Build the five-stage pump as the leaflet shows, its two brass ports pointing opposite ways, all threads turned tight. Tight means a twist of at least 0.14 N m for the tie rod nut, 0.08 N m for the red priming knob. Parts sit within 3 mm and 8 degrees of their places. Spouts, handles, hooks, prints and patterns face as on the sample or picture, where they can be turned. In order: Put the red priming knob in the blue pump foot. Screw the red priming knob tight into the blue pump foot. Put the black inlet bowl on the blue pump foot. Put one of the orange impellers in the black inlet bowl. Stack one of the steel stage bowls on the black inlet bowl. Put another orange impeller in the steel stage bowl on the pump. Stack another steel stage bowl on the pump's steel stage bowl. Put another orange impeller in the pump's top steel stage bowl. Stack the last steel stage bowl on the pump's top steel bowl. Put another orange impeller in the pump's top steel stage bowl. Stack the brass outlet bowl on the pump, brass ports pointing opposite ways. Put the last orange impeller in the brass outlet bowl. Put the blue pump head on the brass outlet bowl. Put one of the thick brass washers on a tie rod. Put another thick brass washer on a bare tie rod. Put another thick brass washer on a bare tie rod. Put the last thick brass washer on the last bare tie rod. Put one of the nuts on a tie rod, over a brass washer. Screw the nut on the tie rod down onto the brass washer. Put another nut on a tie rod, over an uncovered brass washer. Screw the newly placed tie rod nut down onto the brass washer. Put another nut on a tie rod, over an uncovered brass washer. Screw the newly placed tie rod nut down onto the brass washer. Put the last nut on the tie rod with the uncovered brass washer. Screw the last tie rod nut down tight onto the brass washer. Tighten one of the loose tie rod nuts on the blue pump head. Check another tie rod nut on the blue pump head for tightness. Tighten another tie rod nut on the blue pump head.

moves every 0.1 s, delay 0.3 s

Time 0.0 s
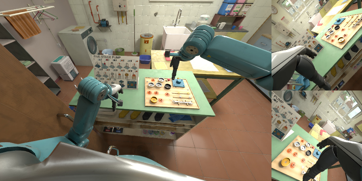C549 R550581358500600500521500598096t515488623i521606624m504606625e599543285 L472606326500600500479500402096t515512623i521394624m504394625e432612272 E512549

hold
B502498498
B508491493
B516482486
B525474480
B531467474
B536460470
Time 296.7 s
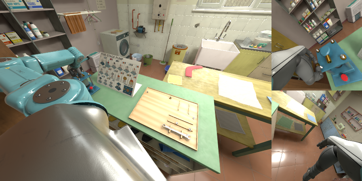C545 R631581193500600500592500539096t515488623i521606624m504606625e573541120 L388607393501600500595499468004t518468607i518440608m506456563e394545314 E553545

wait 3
L499501501
L498503502
L499504501
L500503500
L500501500
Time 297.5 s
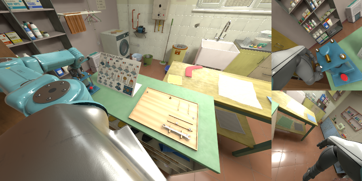C545 R631582193500600500592500539096t515488623i521606624m504606625e573541120 L387608393501600500595499468004t518468607i518440608m506456563e394545314 E553545

hold
hold
hold
hold
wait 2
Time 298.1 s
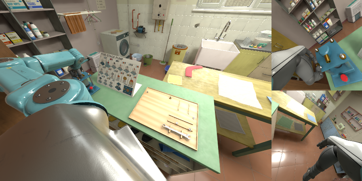C545 R631581193500600500592500539096t515488623i521606624m504606625e573541120 L387609393501600500595499468004t518468607i518440608m506456563e394545315 E553545

L500503500t500495497i501506498m500499499
L500507500
L500509500
L500509500
hold
L500502500
hold
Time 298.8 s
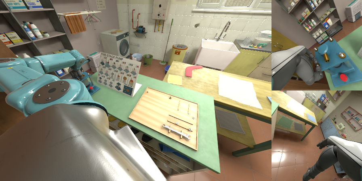C545 R631581193500600500592500539096t515488623i521606624m504606625e573541120 L387611393501600500595499468005t518468607i518440609m506455562e394545315 E553545

hold
Lt500496498i501505498
Lt500499499i500502499
Lt500501500i500499500
Lt500502500i500498500
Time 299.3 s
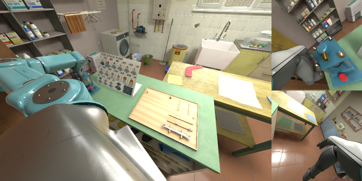C545 R631581193500600500592500539096t515488623i521606624m504606625e573541120 L387613393501600500595499468005t518468607i518440609m506455562e394546315 E553545

Lt500503500i500497500
Lt500506501i499494500m500501503
Lt500504500i499494499m500502507
Lt500502500m500501508
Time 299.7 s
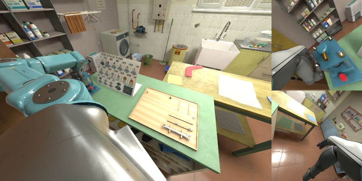C545 R631581193500600500592500539096t515488623i521606624m504606625e573541120 L387613393501600500595499468007t517469607i518439609m506455562e394546315 E553545

Li500498499m500501507
Lm500500505
Lm500500504
hold
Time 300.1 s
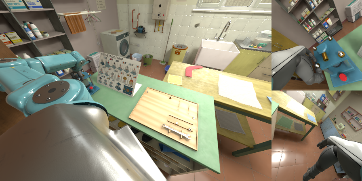C545 R631581193500600500592500539096t515488623i521606624m504606625e573541120 L387613393501600500595499468013t518473607i517433608m506457569e394546315 E553545

hold
L500488500t500499500i500501500
L501476500t500496499i500503499m500500499
L506465499500501500500t500499500i500501500m499500500
L513462497500503500500t500497499i500502499m500500499
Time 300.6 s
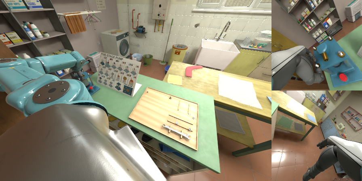C545 R631581193500600500592500539096t515488623i521606624m504606625e573541120 L387613393501600500595499468013t518473607i517433608m506457574e394546315 E553545

L529477494499507500500t500501500i500500501m500500501e498497496
L546496491499511500500t500500499i500502500m501500500e499502498
L554506489500513500500t500501500i500500501m500500501e501503502
L555508489500513500500
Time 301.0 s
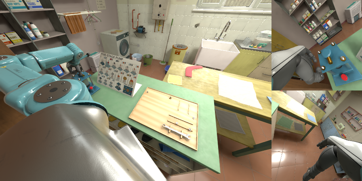C545 R631581193500600500592500539096t515488623i521606624m504606625e573541120 L390600393501600501594499466010t518471606i517435607m506457574e393543313 E553545

L554508489500514500500
L554507489500514499500
L554507489499514499500
L555507489499514500500
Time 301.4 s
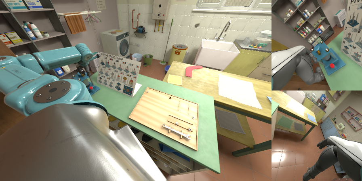C545 R631582193500600500592500539096t515488623i521606624m504606625e573541120 L411600388500600500587500451010t518471606i518435608m506457574e394543314 E553545

L554507489499514500500e514503522
L554506489500515499500e515503522
L554506489500515499500e518503524
L554506489500515500500
